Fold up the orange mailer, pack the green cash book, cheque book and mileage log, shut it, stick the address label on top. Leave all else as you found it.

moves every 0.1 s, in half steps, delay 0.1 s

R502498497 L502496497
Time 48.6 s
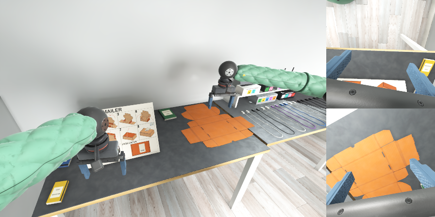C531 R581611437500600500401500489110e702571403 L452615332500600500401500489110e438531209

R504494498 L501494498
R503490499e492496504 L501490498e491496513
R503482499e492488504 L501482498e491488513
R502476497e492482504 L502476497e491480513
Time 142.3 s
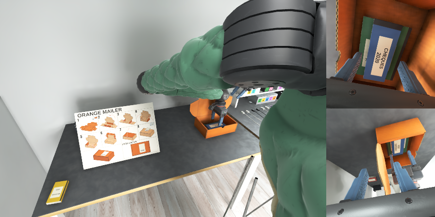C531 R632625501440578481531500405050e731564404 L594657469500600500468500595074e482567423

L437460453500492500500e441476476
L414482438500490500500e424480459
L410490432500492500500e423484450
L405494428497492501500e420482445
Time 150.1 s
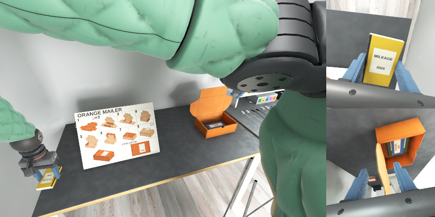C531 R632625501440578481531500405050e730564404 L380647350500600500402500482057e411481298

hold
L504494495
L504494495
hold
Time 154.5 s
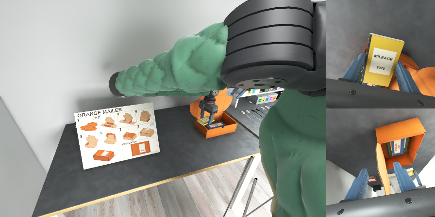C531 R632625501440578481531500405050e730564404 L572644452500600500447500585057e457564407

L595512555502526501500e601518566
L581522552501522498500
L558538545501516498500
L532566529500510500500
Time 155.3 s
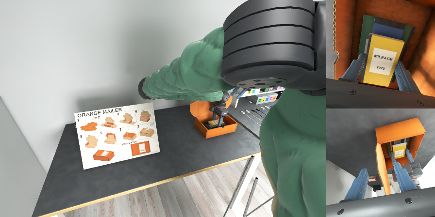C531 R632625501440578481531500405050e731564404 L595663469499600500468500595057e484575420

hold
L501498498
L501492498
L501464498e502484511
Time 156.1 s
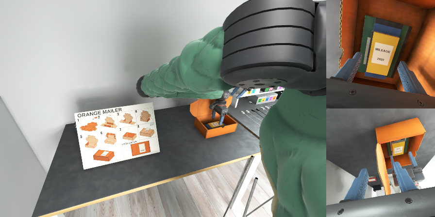C531 R632625501440578481531500405050e731564404 L595655468501600500468500595066e480571420

L444430466505500481500
L432436464507500477500e403466445
L429436467507500477500e405460441
L430436472509500476500
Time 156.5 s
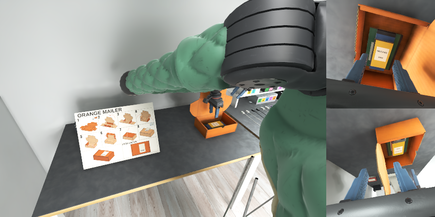C531 R632625501440578481531500405050e731564404 L584639463513599505468500595050e462563411

L429440478508500473500
L425444489508500473500
L422446503508500473500
L421454522509500471500
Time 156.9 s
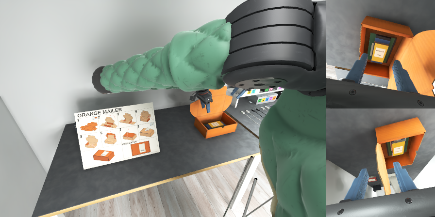C531 R632625501440578481531500405050e731564404 L568626459532594511468500595050e440553394

L424464538510500472500
L422482550510500472500
L431500549508500473500
L460520538508500479500e495502490
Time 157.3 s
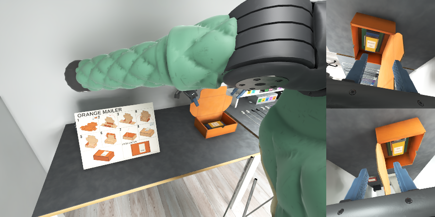C531 R632625501440578481531500405050e730564404 L551619466550585517468500595050e427544378

L491534524505500487500
L508524512
hold
hold
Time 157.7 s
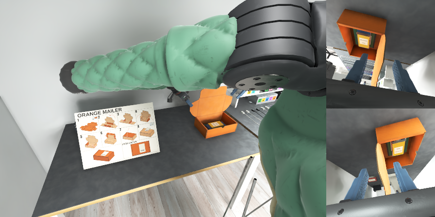C531 R632625502440578481531500405050e730564404 L546625473559578520468500595050e426545376

hold
R486514497498500499484 L514514503498498499484
R474532497494498498474 L526532510496496499474
R470540495 L531540514496496499500
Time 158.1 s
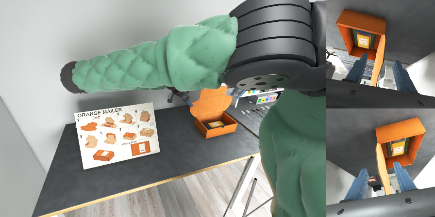C531 R631626501441578480531500405050e729564404 L546625473559578520468500595050e427546377

R478532496 L526532510
R489516494500500500500 L518516503498500499500
R500500496
hold
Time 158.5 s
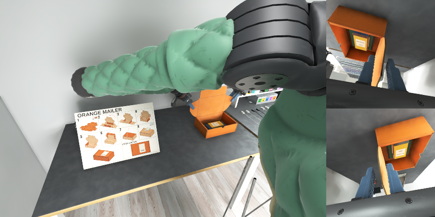C531 R626633501441578478532497405024e724568406 L551633476560578519466503594024e431551381

R501494496500500500476 L501494496502500501476
hold
hold
hold
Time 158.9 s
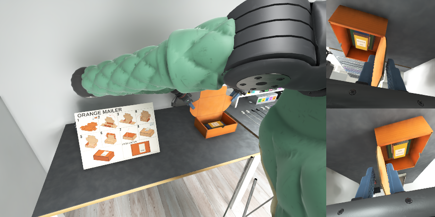C531 R626633501441578478532497405021e724568406 L552632475560578519466503594016e431551381

hold
hold
R502498494500502500500 L502498494500498500500
R504498489504516501500e512504490 L505498487504484501500
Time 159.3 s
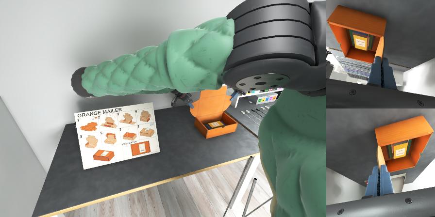C531 R626633501441578478532497405002e724568406 L551633476560578519466503594002e431551381

R508498479507530503500 L510500480506470502500
R507498475509536503500 L513500477507464503500
R507498475509538503500 L513500477507464503500
R505500476507538505500 L512502479507464503500
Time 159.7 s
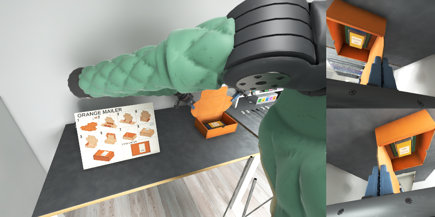C531 R626633498438578492515502401002e733569399 L553633472554577533450498587002e429551378

R502500477509538505500 L514502480508462501500
R500500477509538505500e534508466 L514504480508462501500
R500502477509538505500 L516504480509464499500
R500502477508536507500 L517504483509464499500
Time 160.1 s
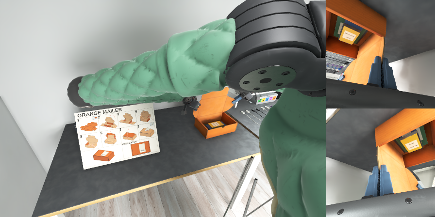C531 R627633493436575515486508401002e744571390 L555633468542575551428492569002e430559373

R500504477508536507500 L519504484509464499500
R498504478508536507500 L518504485510464497500
R498504478507536509500 L518504485510464497500
R496504477507536509500 L518506485510464495500
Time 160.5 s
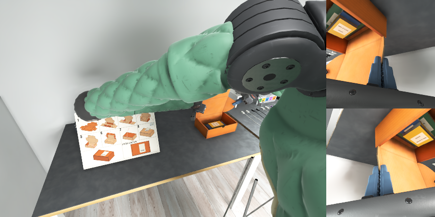C531 R627634489439571536460512409002e750574382 L558634465526570566413488547002e434572370

R493504478507536509500 L518506485510464495500
R492506480507536511500 L519506488510464495500e551570500
R492506480507534511500 L519506490510466495500
R490504481507534511500 L520506492511466493500
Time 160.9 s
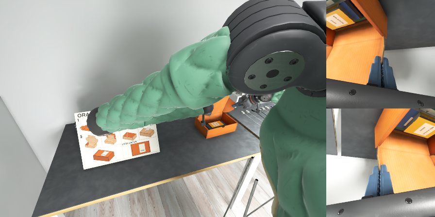C531 R626635485446565553438512422002e749587371 L561635463511565576404488524002e444587368

R489506483506536513500 L521506491511464493500
R489506483508534514500 L520506492511466493500
R489504485508534514500 L519506494512468492500e562560500
R487506484508536514500 L519508494512466492500e566558499
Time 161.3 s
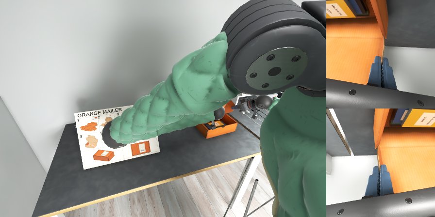C531 R623637481458558570417508444002e740605357 L565636461490557582401492494002e456601366

R488506487508534514500 L519506494512468492500e567554497
R489508485511532515500 L519510494515470493500e567552493
R491510484515530516500 L518514492522472493500e561548491
R494514483520522516500 L517516489525478496500
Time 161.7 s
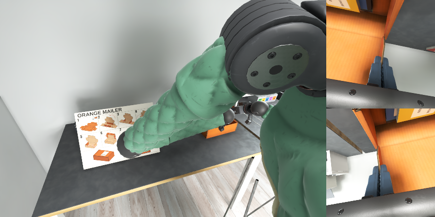C531 R621638478472550582405500468002e724623343 L569638461472549583405499469002e469613364

R497518484524516515500 L514520486527486502500
R503524486530506511500 L510524485531496507500
R506528485535498509500 L507528481533504514500
R507528486537494505500 L502530484532508516500
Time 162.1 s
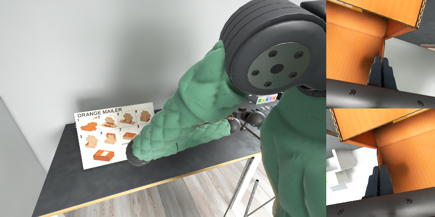C531 R620642475477531592403493478002e709635325 L571642458463531587409506459002e476620361

R507528488533494502520 L499528485530508516500e496498500
R505520491522496500500 L500518489519506511500e498498506
hold
hold
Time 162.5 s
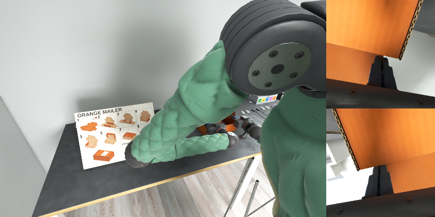C531 R622648473472508596404496472010e694642307 L571648456465509593406503465002e475620360

hold
R503498499500500500500
R504496491
R515494454
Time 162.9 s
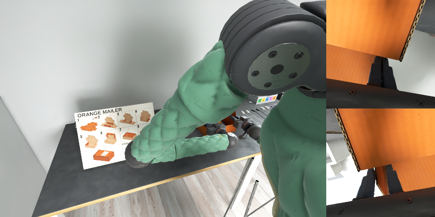C531 R622648473472509596404497472022e694642308 L571648456465508593406504465002e475620359

R528488421499498497526
R527480422497492490500e600470473
R515472448494486481500e642448532
R508472467493482474500e662430575
